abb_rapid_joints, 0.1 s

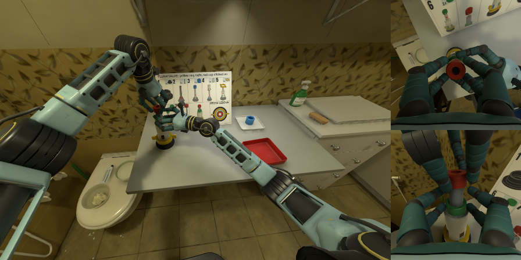R joints 40 20 -38 93 -111 30 -116, 619 37 988, 58 81 -9, 81 -58 0, 39, tips 19 -27 131, 19 28 131, -19 28 131, -19 -28 131. L joints 95 7 -65 51 -108 98 -73, 624 44 1036, 24 -11 -97, -42 -91 0, 25, tips 19 20 131, 19 -21 131, -19 -21 131, -19 21 131. Torso joints 614. Base. Head -11 41. Camera 137 -17 1322, 73 -15 -66, -20 -98 0
T_ROB_R: MoveAbsJ [39.7,20.4,-38.3,93.4,-110.8,30.4,-116.3], vmax, fine, tool0;
T_ROB_R: g_MoveTo 38.9;
T_ROB_R: Set_thumb [18.6,-27.1,131.2];
T_ROB_R: Set_index [18.6,28.0,131.1];
T_ROB_R: Set_middle [-18.6,28.3,131.1];
T_ROB_R: Set_ring [-18.6,-28.2,131.1];
T_ROB_L: MoveAbsJ [94.9,6.6,-64.9,51.3,-107.6,98.4,-73.1], vmax, fine, tool0;
T_ROB_L: g_MoveTo 24.6;
T_ROB_L: Set_thumb [18.6,19.8,131.0];
T_ROB_L: Set_index [18.6,-21.1,131.5];
T_ROB_L: Set_middle [-18.6,-21.1,131.5];
T_ROB_L: Set_ring [-18.6,21.0,131.5];
Set_torso [613.9];
Set_base [0.0,0.0,0.0];
Set_head [-11.4,41.3];

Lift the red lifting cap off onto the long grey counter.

T_ROB_R: g_MoveTo 21.6;
T_ROB_R: Set_thumb [18.6,-20.6,130.6];
T_ROB_R: Set_index [18.6,20.6,130.5];
T_ROB_R: Set_middle [-18.6,20.6,130.6];
T_ROB_R: Set_ring [-18.6,-20.6,130.6];
T_ROB_L: g_MoveTo 14.5;
T_ROB_L: Set_thumb [18.6,13.4,128.5];
T_ROB_L: Set_index [18.6,-9.6,127.0];
T_ROB_L: Set_middle [-18.6,-9.6,127.0];
T_ROB_L: Set_ring [-18.6,9.6,127.0];
Set_base [0.0,-0.1,0.0];
